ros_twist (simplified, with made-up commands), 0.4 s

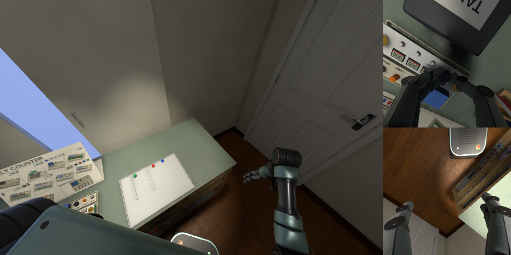R 452 -258 1014, 0 0 -100, 0 100 0, 126, tips 0 -75 146, 12 74 147, -12 74 147. L 50 713 845, 4 -1 -100, -95 31 -5, 11, tips 0 14 145, 12 -14 146, -12 -15 147. Base. Head 14 46. Camera 130 21 1664, 68 16 -72, 23 -97 0

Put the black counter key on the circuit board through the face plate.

right_twist: {linear: {x: 0.000, y: 0.000, z: 0.000}, angular: {x: 0.00, y: 0.00, z: 0.00}}
right_gripper: {position: 0.126}
right_thumb: {thumb_x: 0.000, thumb_y: 0.000, thumb_z: 0.000}
right_index: {index_x: 0.000, index_y: 0.000, index_z: 0.000}
right_middle: {middle_x: 0.000, middle_y: 0.000, middle_z: 0.000}
left_twist: {linear: {x: 0.000, y: -0.002, z: -0.024}, angular: {x: 0.02, y: -0.01, z: 0.00}}
left_gripper: {position: 0.000}
left_thumb: {thumb_x: 0.000, thumb_y: 0.000, thumb_z: 0.000}
left_index: {index_x: 0.000, index_y: 0.000, index_z: 0.000}
left_middle: {middle_x: 0.000, middle_y: 0.000, middle_z: 0.000}
cmd_vel: {linear: {x: 0.000, y: 0.000}, angular: {z: 0.000}}
head: {pan: 0.00, tilt: 0.00}
